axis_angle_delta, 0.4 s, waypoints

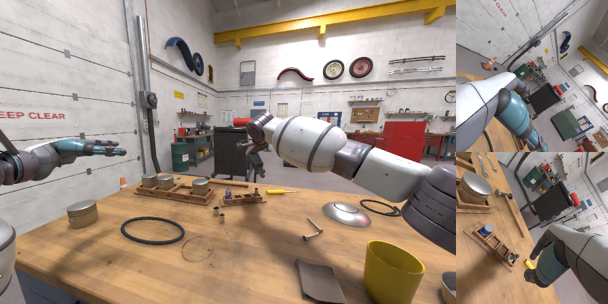R 957 78 176, 17 -30 -94, 87 49 0, 13, tips 22 34 153, 23 82 155, 9 54 93. L 599 481 327, 85 -52 -9, -52 -85 1, 119, tips 21 13 152, 30 -130 154, 6 -130 154. Camera 261 27 407, 94 28 -19, 28 -96 0

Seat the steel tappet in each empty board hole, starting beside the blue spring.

done
